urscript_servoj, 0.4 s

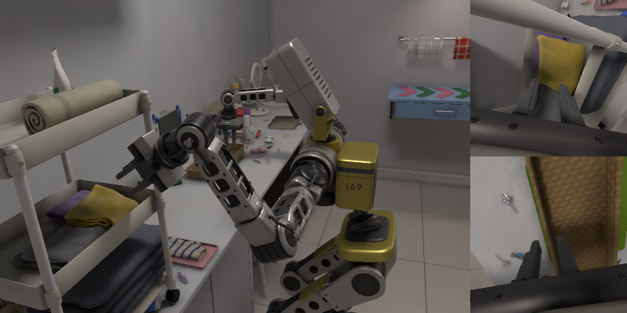R joints 119 51 -119 78 108 -88 -67, 506 -353 868, 1 0 -100, 100 -2 1, 25. L joints 120 91 -55 81 89 -100 -101, 344 587 1137, 81 -1 -58, -58 1 -81, 31. Torso joints 236. Base. Camera -159 1219 1492, 35 -86 -37, -93 -36 -6
servoj([2.0726, 0.8959, -2.0693, 1.3594, 1.8870, -1.5368, -1.1710]) # right
rq_move(197) # right
servoj([2.0860, 1.5892, -0.9644, 1.4166, 1.5605, -1.7424, -1.7541]) # left
rq_move(183) # left
set_torso([0.236])
set_base([0.000, 0.000, 0.0000])

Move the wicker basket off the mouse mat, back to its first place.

servoj([2.0739, 0.8971, -2.0694, 1.3617, 1.8865, -1.5370, -1.1697]) # right
servoj([2.0926, 1.6097, -0.9510, 1.4311, 1.5707, -1.7521, -1.7530]) # left
rq_move(176) # left
set_base([0.000, 0.000, -0.0002])
